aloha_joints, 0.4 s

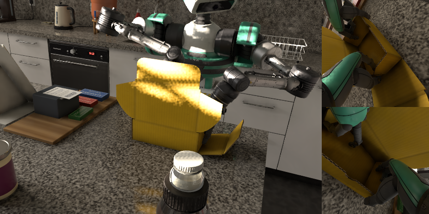R joints 116 22 -108 105 67 -84 77, 507 -39 46, -5 -30 -95, 100 3 -6, 58, tips 15 -4 124, 16 95 126, 6 43 74, -10 41 66, -28 83 109. L joints 78 47 -66 94 91 -72 -53, 548 145 22, 23 14 -96, -1 99 14, 31, tips 16 -36 124, 21 -49 119, 3 -115 123, -10 -42 66, -21 -39 60. Torso joints 226. Base. Camera 1342 288 474, -86 -31 -40, -36 93 5
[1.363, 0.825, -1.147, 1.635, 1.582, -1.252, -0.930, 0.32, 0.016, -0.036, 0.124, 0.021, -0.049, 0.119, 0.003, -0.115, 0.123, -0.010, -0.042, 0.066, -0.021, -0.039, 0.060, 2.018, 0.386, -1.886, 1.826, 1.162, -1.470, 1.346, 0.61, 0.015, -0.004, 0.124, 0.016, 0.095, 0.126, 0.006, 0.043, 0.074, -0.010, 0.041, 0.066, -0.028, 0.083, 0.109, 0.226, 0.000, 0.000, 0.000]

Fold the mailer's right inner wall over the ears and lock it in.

[1.362, 0.798, -1.173, 1.600, 1.563, -1.270, -0.933, 0.16, 0.019, -0.048, 0.120, 0.020, -0.046, 0.118, 0.008, -0.117, 0.124, -0.010, -0.040, 0.067, -0.021, -0.039, 0.060, 2.018, 0.278, -1.906, 1.716, 1.213, -1.614, 1.371, 0.58, 0.015, -0.002, 0.124, 0.015, 0.094, 0.126, 0.006, 0.043, 0.074, -0.010, 0.041, 0.065, -0.028, 0.083, 0.109, 0.226, 0.000, 0.000, 0.000]
